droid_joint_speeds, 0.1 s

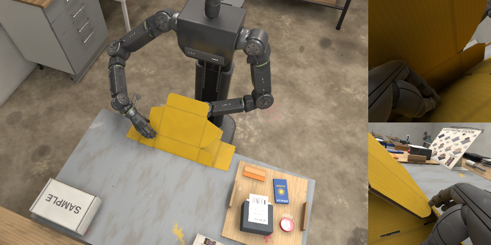R joints 26 52 -45 98 105 -47 -29, 446 -149 914, -24 49 -84, 69 70 21, 81, tips 13 -11 103, 17 81 106, 3 90 105, -11 90 102, -24 88 86. L joints 6 25 -61 105 -65 -41 98, 431 -21 872, 62 -36 -70, -72 11 -69, 0, tips 10 -39 103, 18 -41 105, 2 -44 106, -10 -43 102, -24 -40 92. Torso joints 801. Base. Camera 1042 275 2109, -49 -20 -85, -37 93 -1

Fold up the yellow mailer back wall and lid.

[0.10, -0.22, 0.10, -0.47, 0.44, -0.31, 0.08, 0.00, 0.000, 0.000, 0.000, -0.002, -0.010, 0.005, 0.000, 0.000, 0.000, 0.000, 0.000, 0.000, 0.000, 0.000, 0.000, 0.00, 0.00, 0.00, 0.00, 0.00, 0.00, 0.00, 0.99, 0.000, 0.000, 0.000, 0.000, 0.000, 0.000, 0.000, 0.000, 0.000, 0.000, 0.000, 0.000, 0.000, 0.000, 0.000, 0.000, 0.000, 0.000, 0.00]
